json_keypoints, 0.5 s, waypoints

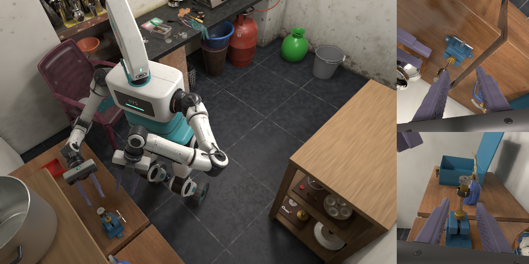R 554 48 1006, 46 86 -23, 88 -47 0, 46. L 485 172 1083, 42 -18 -89, -33 88 -33, 47. Base. Camera 765 689 2040, -53 -32 -79, -45 89 -5
{"right": {"points": [499.3, -55.3, 1034.2, 524.9, 63.2, 1006.0, 583.3, 32.1, 1006.2]}, "left": {"points": [434.5, 193.5, 1190.1, 474.2, 201.8, 1072.4, 496.4, 143.1, 1094.5]}, "base": [0.0, 0.0, 0.000]}

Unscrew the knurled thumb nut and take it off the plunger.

{"right": {"points": [501.3, -54.3, 1032.1, 528.0, 64.2, 1005.0, 586.2, 32.7, 1005.0]}, "left": {"points": [529.4, 129.5, 1177.8, 586.3, 147.0, 1068.4, 555.3, 88.4, 1063.2]}, "base": [-0.2, 0.0, 0.000]}
